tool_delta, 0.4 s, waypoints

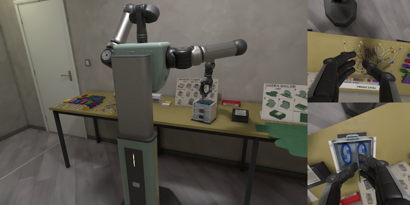R 394 441 1447, -10 99 8, -79 -13 61, 0, tips 0 -9 144, 23 5 146, 0 6 146, -23 6 146. L -260 325 1578, 0 100 1, -94 -1 34, 15, tips 0 17 144, 23 -15 146, 0 -16 146, -23 -15 146. Base. Camera 659, -1 32 95, 100 4 0

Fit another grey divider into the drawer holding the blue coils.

R500487517500499502500t500524485i500487493m500488494r500486493 L501496499500500500501t500500500i500500500m500500500r500499500 B500500500
